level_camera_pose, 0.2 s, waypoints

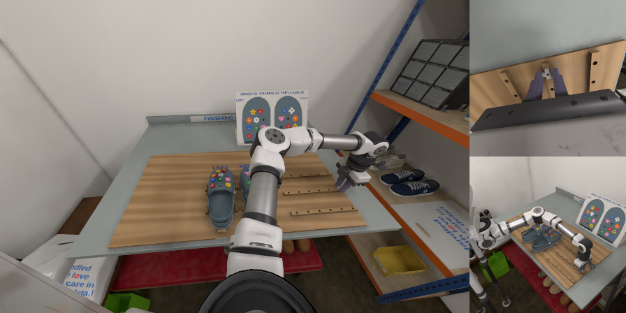R 444 529 408, 0 100 0, 9 0 -100, 20. Base. Camera 571, 0 66 75, 100 0 0
R611632352500600500509500400020 B500500500

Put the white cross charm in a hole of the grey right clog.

R611632352500600500508500400000
